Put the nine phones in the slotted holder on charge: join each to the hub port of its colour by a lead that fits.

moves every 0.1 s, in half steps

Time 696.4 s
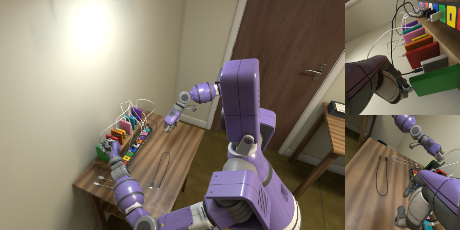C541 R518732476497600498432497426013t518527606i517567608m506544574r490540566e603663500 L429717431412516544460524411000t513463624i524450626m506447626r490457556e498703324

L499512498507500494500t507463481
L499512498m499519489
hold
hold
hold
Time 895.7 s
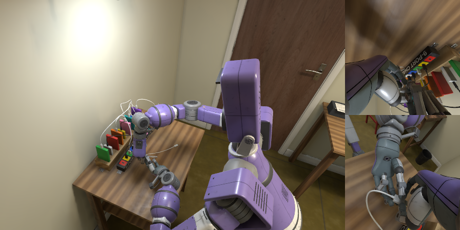C541 R480731426501596528495528404004t518534606i521560608m507545563r489543555e542682469 L485730424440477577498405470019t515470624i524436625m506436625r490460566e508711310

L500498500493506510500
L500498500494508510500
L500500500494508508500
L499500498494506508500
L500500500
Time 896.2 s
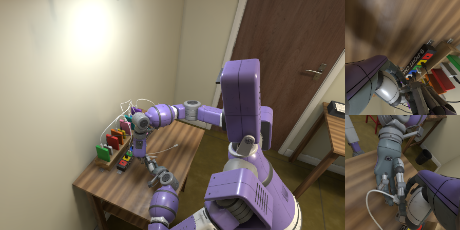C541 R480731426501596528495528404004t518534606i521560608m507545563r489543555e542682469 L485730424447477582504403476019t515470624i524436625m506436625r490460566e506708309

Lt500497500i500502500m500502500
Lt500495500i500505500m500505500
Lt500495500
Lt500495500i500505500m500505500
Lt500496500i500505500m500505500
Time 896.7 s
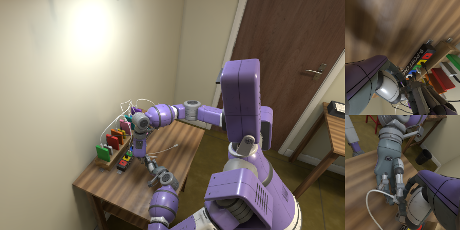C541 R480731426501596528495528404004t518534606i521560608m507545563r489543555e542682469 L485730425447477582505403476009t515465624i524441625m506441625r490460566e506708309

Lt500495500i500505500m500505500
Rt503511495i500488492 Lt500501500i500502500m500505500
Lt500496499i500502499m500501499
Lt501488496i499506498m500504498r500500499
Lt502480492i498509496m499506496r500500497
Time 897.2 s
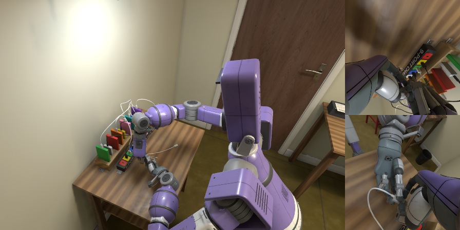C541 R480731426501596528495528404004t519533607i520560608m507545563r489543555e542682469 L485730424447477582505403476004t515464625i524444626m506444625r490460565e506708309

Lt502479491i498510496m499509495
Lt502480492r500500497
Lr500500497
hold
Lr500500497
Rt501509496i501491495
Rt500503499i500497499 Li497510496r500499497
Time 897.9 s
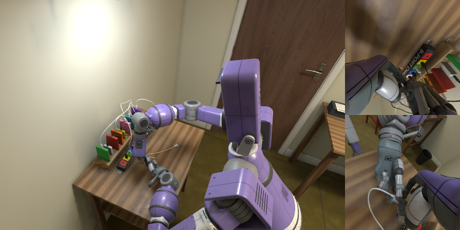C541 R480731426501596528495528404004t520533607i520560608m507545563r489543555e542682469 L485730425447477582505403476003t515462624i524444625m506445625r490460559e506708309

Rt500499500i500501500
Rt500498500
Rt500498500i500502500 Lr500499499
Rt500497501i500502500
Rt499494501i499506500m500500502r500499502
Rt499494501i499507500m500499505r500499505 Lm500509496r500499499
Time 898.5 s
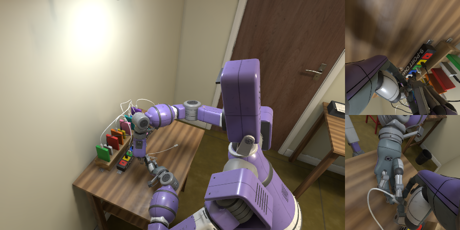C541 R480731426501596528495528404009t519530607i520562608m507545563r489543555e542682469 L485730425447477582505403476003t515462624i523444625m506445625r490458556e506708309

Rt498497499i498505499m500498507r501497506
Ri498502500m500499507r501498506
Rt499500499m500500506r501499505
Rr500500504
hold
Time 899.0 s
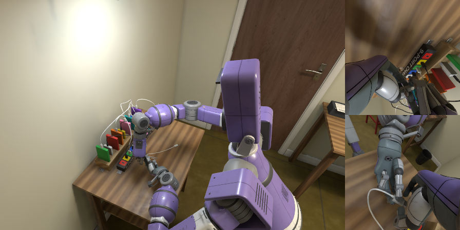C541 R480731426501596528495528404016t517525607i517568608m507544573r490540565e542682469 L485730425447477582505403476003t515462624i523444625m507444625r490457556e506708309

hold
Rr500500501
hold
R498498501
R493488498
R487478499
R488470510
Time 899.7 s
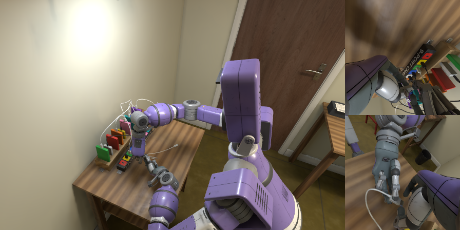C541 R479729426501596528495528404016t517525607i517568608m507544574r490540566e541681468 L485730425447477582505403476003t515462624i523444625m507444625r490457556e506708309

R494464529500502500500
R506460559498506501500e520474534
R520464579494512502500
R547484593489524505500 L494500502504496493500
R572508592485536506500 L488500503512492482500
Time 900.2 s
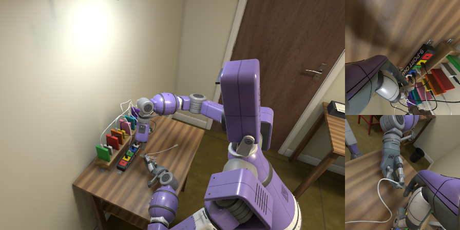C541 R485721443502597523482523404016t517525607i517568608m507544574r490540566e549677478 L484730425445477580502404474003t515462624i523444625m507444625r490457556e506708309

R586524592481542507500 L485502504517488472500
R585526586481540507500e635516568 L483502505520484467500
R585528588481540507500e643504557 L478502504523482462500
R582528585481540507500 L477502506524482460500
R582528585483540505500 L475502507524482460500
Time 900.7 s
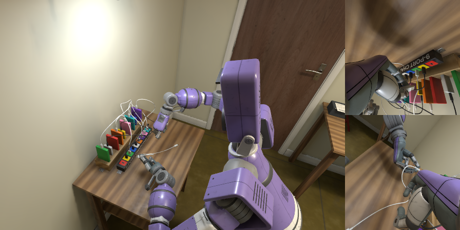C541 R506728465501600506448505415016t517525607i517568608m507544574r490540566e584681495 L478730425428483567478414455003t515462624i523444625m507444625r490457556e509712310

R578524578483536505500 L477500506524482460500
R561518562487528506500 L476500505524482460500
R544514546491522505500 L474500505524482460500
R524508525 L474500505524480460500
R509504510 L474502505524480460500
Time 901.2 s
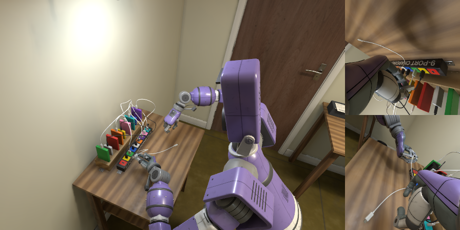C541 R518732477497600498432496426016t517525607i517568608m507544574r490540566e606677498 L472731426415498552460437433003t515462624i523444625m507444625r490457556e511716313

L475500507525482462500
L473500506525482462500
L474498505525482462500
L472500504524482460500
L473498506524482460500
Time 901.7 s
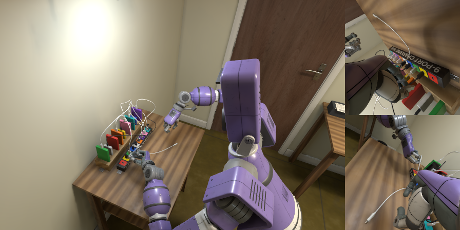C541 R518732477498600498433497426016t517525607i517568608m507544574r490540566e606677498 L464732427410519539456469416003t515462624i523444625m507444625r490457556e513719317

L474500505524482460500
L473504506523482462500
L471510506521484465500
R500500500500502500500 L469526509516488475500
L473542508509494487500t503481493i499509497m498510495
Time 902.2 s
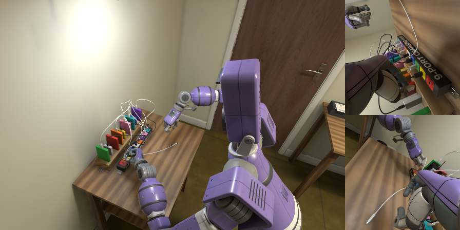C541 R518732477498600498432497427016t517525607i517568608m507544574r490540566e606677498 L457736429414538533463496407003t515462624i523444625m507444625r490457556e515721322

L477550508
L481544507
L489528505500500500500
hold
hold
hold
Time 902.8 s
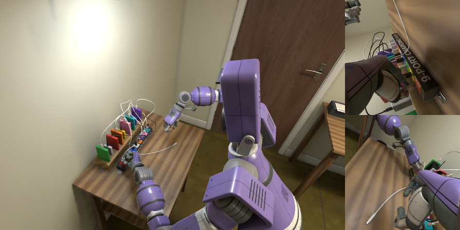C541 R518732477498600498432497427016t517525607i517568608m507544574r490540566e606677498 L454744430414539533463498407003t515462624i524444626m505445625r490457556e515722324

L500504500498512499500t503479492i498511496
L497508497497520497500t503477491m500511495
L494510493497516497500t503477490i497511495
L498512494m500511494
L505508496
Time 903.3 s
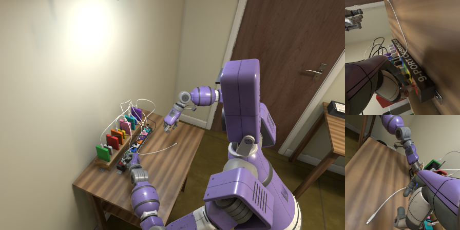C541 R518732477498600498432497427016t517525607i517568608m507544574r490540566e606677498 L454746429418541540454497411002t515462624i524444625m506445625r490457556e508715321

L505504496
L503502497496500495500
L502502499495500489500
L498500501493500481500
L492500502492500477500
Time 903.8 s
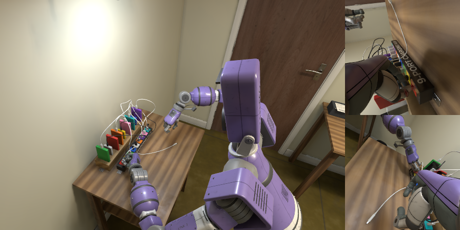C541 R518732477498600498432497427016t517525607i517568608m507544574r490540566e606677498 L455746429421547539454497411002t515462624i523444625m506445624r490457556e506713321

L490502503490500478500
L492504502491500482500
L496504501
L498504499
hold
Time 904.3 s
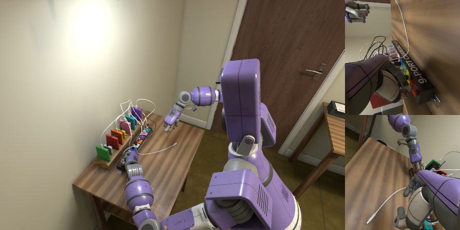C541 R518732477498600498432497427016t517525607i517568608m507544574r490540566e606677498 L454746430428558537454498411002t515462624i523444625m506445624r490457556e501707323

hold
L498506499t504472487i497515494m499513493
L498508499t506460477i496521490m498519489
L499510498t507458475i496523489m498520488
L499514496i496523489m498521488
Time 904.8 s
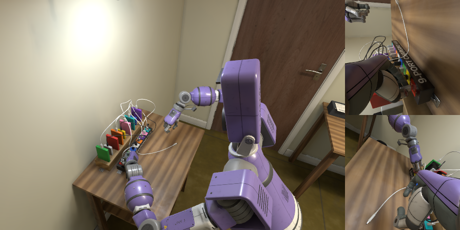C541 R518732477498600498432497427016t517525607i517568608m507544574r490540566e606677498 L454746430428558537454499411001t515461624i522444625m507445624r490457556e501707323

L498518494
L498522494
L498526492498500499500
L498526492
L498526492
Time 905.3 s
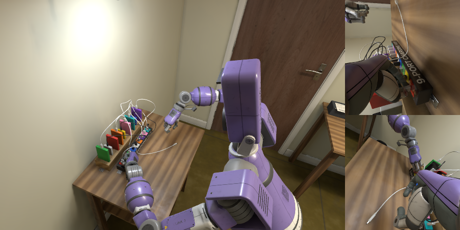C541 R518732477498600498432497427016t517525607i517568608m507544574r490540566e606677498 L454747430428558538453499412001t514461624i523445625m505445624r490457556e501707322

Lt508458474m499520488
hold
hold
hold
L498526494
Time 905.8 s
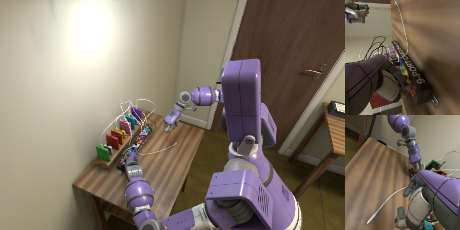C541 R518732477498600498432497427016t517525607i517568608m507544574r490540566e606677498 L454747430427557538453500412001t514461624i523445625m506445625r490457556e502707322

L499526496
L499526496
L499526496
hold
hold
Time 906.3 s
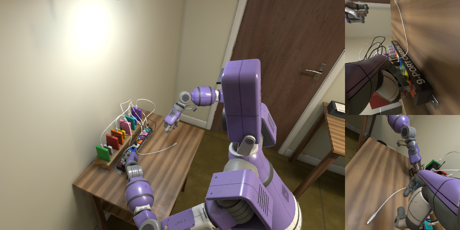C541 R518732476498600498432497427016t517525607i517568608m507544574r490540566e606677498 L454747430427557538453499411001t513461624i523445625m506445625r490457556e502708323

L499528496495494497500
L499530496495490497500
hold
L498532492
L498532492497508497500
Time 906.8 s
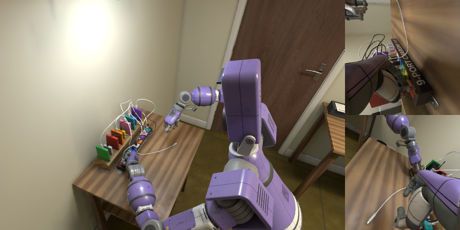C541 R518732476498600498432497427016t517525607i517568608m507544574r490540566e606677498 L454748430426558535457499410001t512461624i523445625m506445625r490457556e503710324

L497532490495516497500
L495526491496514499500
hold
L498526494495496497500
L499526496495492497500
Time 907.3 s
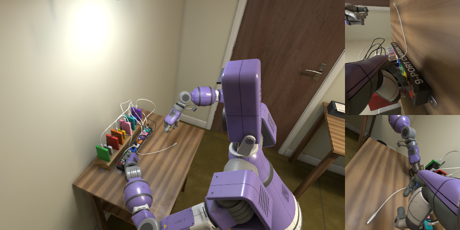C541 R518732477498600498432497427016t517525607i517568608m507544574r490540566e606677498 L454748430428558539452500412001t513461623i523445625m506445625r490457556e500706322

hold
L498526494496496499500
hold
hold
L498518494t506467483i497517492m499516491
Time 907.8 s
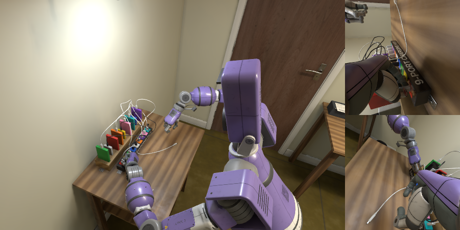C541 R518732477498600498432497427016t517525607i517568608m507544574r490540566e606677498 L454748430427557538454500411001t513461623i522445625m506445625r490457556e502708323

L498508494t502488496i499506498m500506498
L498502494t500501500i501500500m501500500
L497496497t501501500i502500500m501499500
L497496497t500502499i501499499m500498499
L499496496t500502499i500499499m500498499
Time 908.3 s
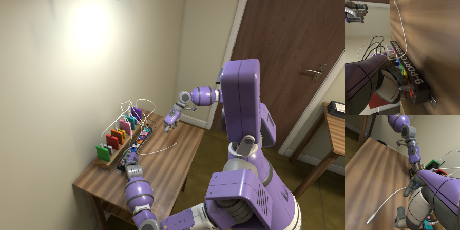C541 R518732477498600498432497427016t517525607i517568608m507544574r490540566e606677498 L454748429428559536454498411007t513463623i523440626m506441625r490457556e501707323

L507492494t500506500i500496499m501495499r500501502
L516488491t501505501m501495500r500501505
L521484486t502504501i501497499r500501505
L520480484i501499500m500500501r500501506
L520474476i501500500m500501500r500501505
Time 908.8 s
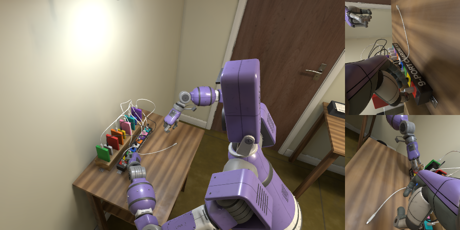C541 R518732477498600498432497427016t517525607i517568608m507544574r490540566e606677498 L458744426428559536454498411017t515469624i524437625m506437625r490459562e503708318

L519468470r500501504
L518468468
L514474475r500500501
L506486486r500500501
hold
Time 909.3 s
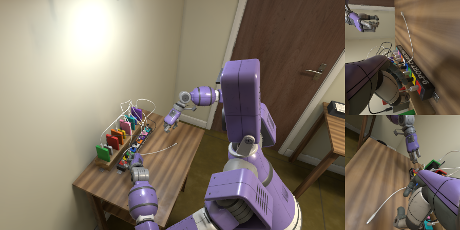C541 R518732477498600498432497427016t517525607i517568608m507544574r490540566e606677498 L461738420428559536454498411016t515469624i524437625m507437625r490460566e504706311

hold
hold
hold
L515492487t500501500i500499500m500499500
L532482474499500498500
L554474462502494491500
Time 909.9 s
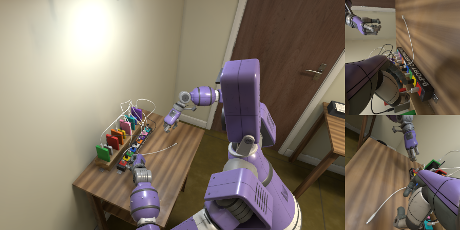C541 R518732477498600498432497427016t517525607i517568608m507544574r490540566e606677498 L465735416428559536454498411018t515470624i524436625m507437625r490460566e505706308

L563472459503486482500
L555482472505474472500
L539494491506466461500
L532502502506460455500
L528502505506460455500
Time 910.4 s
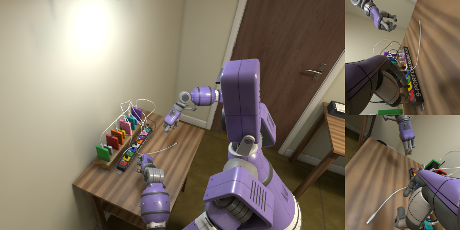C541 R518732477498600498432497427016t517525607i517568608m507544574r490540566e606677498 L478733412442578522481513403018t515470624i524436625m507437625r490460566e511712306

L528502503506460455500
L528502503506460455500
L528502503507460457500
L528502503507462457500
L527502501506462455500
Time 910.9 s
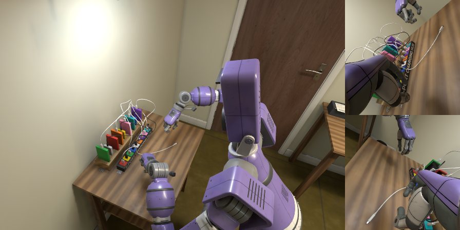C541 R518732477498600498432497427016t517525607i517568608m507544574r490540566e606677498 L486734412471595512522519404018t515470624i524436625m507437625r490460566e516720314

L527504499506460455500
L525504499505462457500
L523504500506466461500
L519504501503472468500
L513502501502480479500
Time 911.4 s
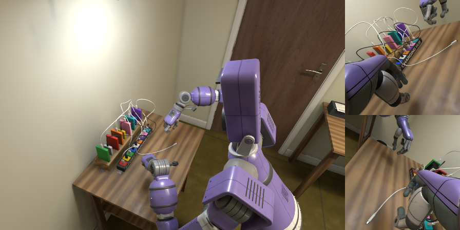C541 R518732477498600498432497427016t517525607i517568608m507544574r490540566e606677498 L493735412501599512554509416018t515470624i524436625m507437625r490460566e521725321

L506502500501490487500
L502502499501496496500
hold
hold
hold
B500498500
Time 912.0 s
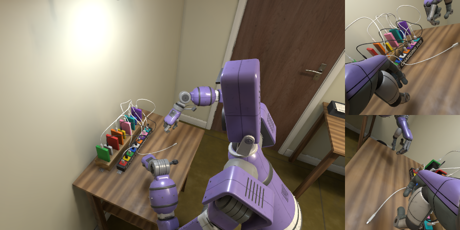C541 R518732477498600498432497427016t517525607i517568608m507544574r490540566e606677498 L494736412504599513557508418018t515470624i524436625m507437625r490460566e522726322

B500494500
B500489500
B500484500
B500479500
B500475500
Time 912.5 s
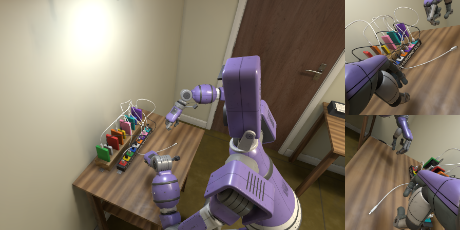C541 R520732483498600498432497427016t517525607i517568608m507544574r490540566e608677503 L496736418504599513557508418018t515470624i524436625m507437625r490460566e524726328

B500472500
B500469500
B500466500
B500463499
B500461499
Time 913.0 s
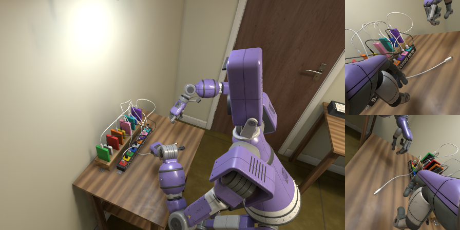C541 R527732499498600498432497427016t517525607i517568608m507544574r490540566e615677518 L503736434504599512557508418018t515470624i524436625m507437625r490460566e530726343

B501460500
B501459500
B500461500
B500461500
B500462500
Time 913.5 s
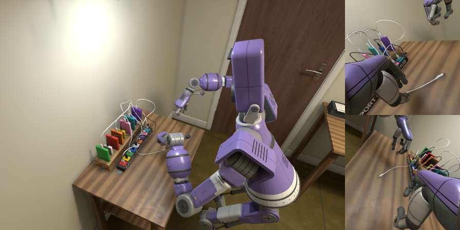C541 R535732518498600498432497427016t517525607i517568608m507544574r490540566e622677537 L511736453504599512557508418018t515470624i524436625m507437625r490460566e538726362

B500463500
B500465500
B500468500
B500472500
B500475500
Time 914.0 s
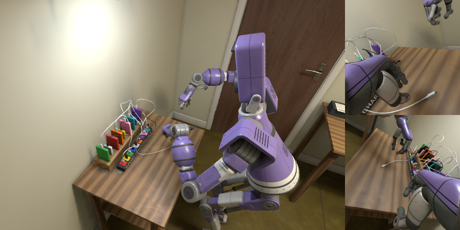C541 R541732533498600498432497427016t517525607i517568608m507544574r490540566e629677553 L517736468504599512557508418018t515470624i524436625m507437625r490460566e544726378

B500480500
B500484500
B500488500
B500493500
hold
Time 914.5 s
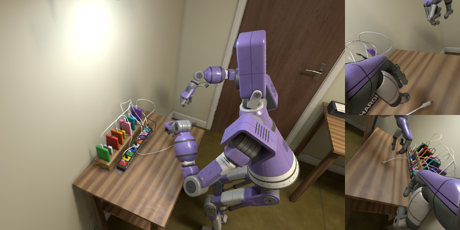C541 R544732539498600498432497427016t517525607i517568608m507544574r490540566e632677560 L520736474504599512557508418018t515470624i524436625m507437625r490460566e547726385

hold
hold
hold
hold
L504512499
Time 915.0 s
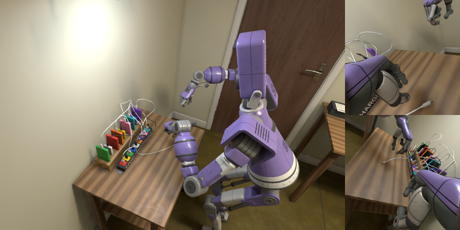C541 R544732539498600498432497427016t517525607i517568608m507544574r490540566e632677560 L519736474504599513557508418018t515470624i524436625m507437625r490460566e547726384

L507524496
L512538492
L514544490
L512542492
L509534495
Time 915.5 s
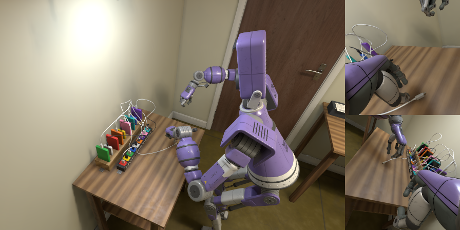C541 R544732539498600498432497427016t517525607i517568608m507544574r490540566e632677560 L522745472504599512557508418018t515470624i524436625m507437625r490460566e553728380

L505520496
hold
hold
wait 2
L507514504
L513530509499502502500
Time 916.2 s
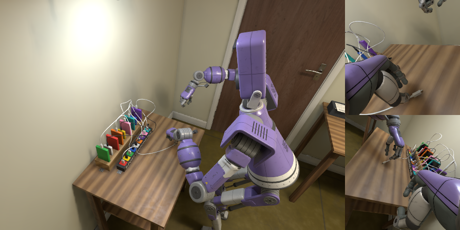C541 R544732539498600498432497427016t517525607i517568608m507544574r490540566e632677560 L524749473504599512557508418018t515470624i524436625m507437625r490460566e554729379

L516538512
L513536511
L510530506
L504522501
L500518500
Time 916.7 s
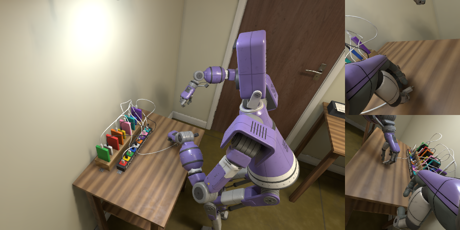C541 R544732539498600498432497427016t517525607i517568608m507544574r490540566e632677560 L526756474503599512556508418018t515470624i524436625m507437625r490460566e558731379

L500516500t500498500i500502500m500502500
L500510500t500496500i500504500m500504500
Lm500504500
L500506500t501496500i500504500m500505500
Lt501496500i500504500m500505500
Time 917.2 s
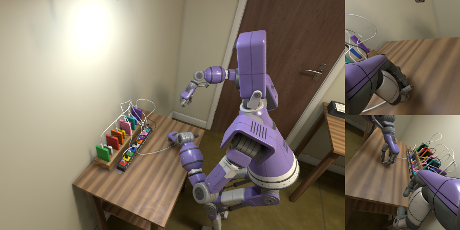C541 R544732539498600498432497427016t517525607i517568608m507544574r490540566e632677560 L526757474503599512556508418011t515467624i524441625m507442625r490460566e559731379

Lt500496500i500504500m500505500
Lt500496500i500504500m500505500
Lt500495500i500504500m500505500
Lt500498500i500505500m500501500
Lt500497499i500501500m500501499
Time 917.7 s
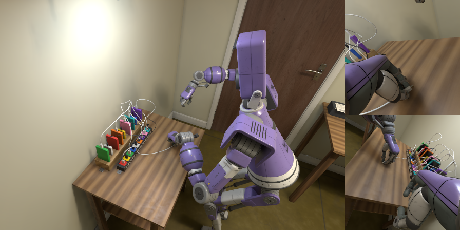C541 R544732539498600498432497427016t517525607i517568608m507544574r490540566e632677560 L526757474503599512556508418004t515466625i524445626m507447626r490460566e559731379

Lt501489496i499503498m499505497r500500499
Lt502481493i498506497m499509496r500500497
Lt502477491i497509496m499511495
Lr500500497
Lr500500497
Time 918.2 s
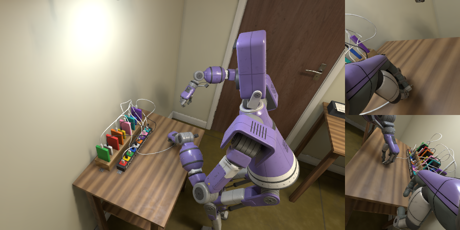C541 R544732539498600498432497427016t517525607i517568608m507544574r490540566e632677560 L526757474503599512556508418002t515463624i523446625m507447625r490460562e559731379

hold
Lr500500497
L500502500
L500486500r500499497
L500468500
L498452501498502501500
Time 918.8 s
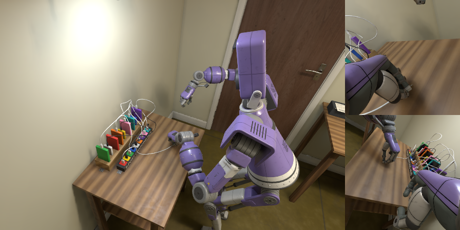C541 R544732539498600498432497427016t517525607i517568608m507544574r490540566e632677560 L526755474503599512556508418002t515463624i523446625m507447625r490459558e558731380

L495446497497504503500r500499498
L486434494496510507500
L478428489494518514500
L472436483492528523500
L471448479492534531500
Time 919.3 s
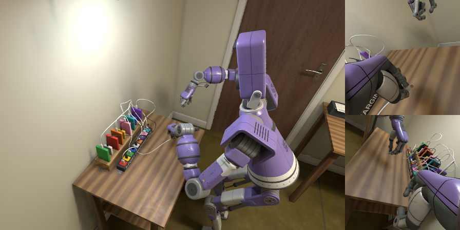C541 R544732539498600498432497427016t517525607i517568608m507544574r490540566e632677560 L522739472494600507545509411002t515463624i523446625m507447625r490458556e548726381

L469460478493538533500
L469462478495538533500
L468462476495538533500
L470462475495538535500
L469462471493536535500
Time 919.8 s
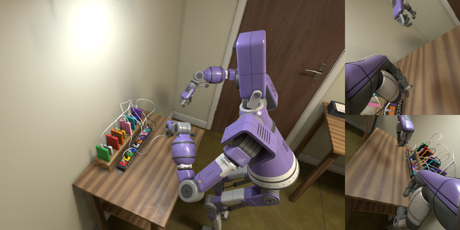C541 R544732539498600498432497427016t517525607i517568608m507544574r490540566e632677560 L513728466467594509509512401002t515463624i523446625m507447625r490458556e539716371

L466464468494534537500
L462462461494532539500t501480492m498511494r500499500
L458462454497530542500
L457464450497526542500
L455464444498524546500
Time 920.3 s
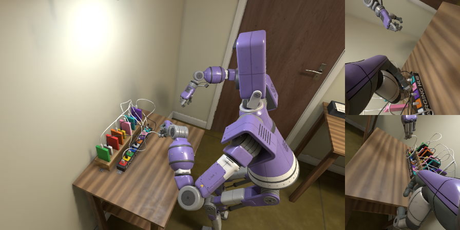C541 R544732539498600498432497427016t517525607i517568608m507544574r490540566e632677560 L502718456440578517479505402002t515463624i523446625m506447625r490457556e537704356

L454466438501520548500
L452468434503518547500
L451468435503518547500
L451468437500516546500
L460472447501512539500
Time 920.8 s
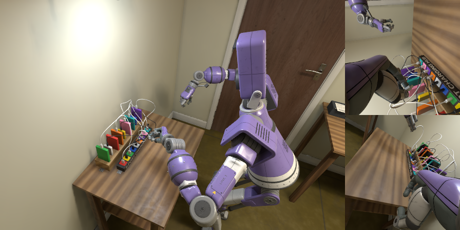C541 R544732539498600498432497427016t517525607i517568608m507544574r490540566e632677560 L489708440417547530463494407002t515463624i523446625m506447625r490457556e545686335

L470478459502510531500
L483488478502506516500
L492496492500502506500
L498500501
hold
